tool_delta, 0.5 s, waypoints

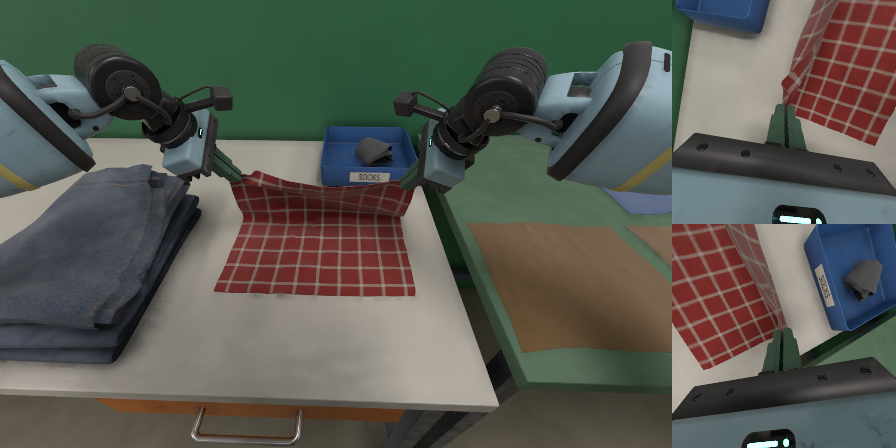R 130 272 416, -27 85 45, 21 -41 89, 2. L -191 270 438, 32 86 41, 7 41 -91, 2. Base. Head 0 42. Camera 1228, 0 67 74, 100 0 0

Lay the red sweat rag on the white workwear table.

R478362509475495496502 L480638508525495503501 B500500500 E499500
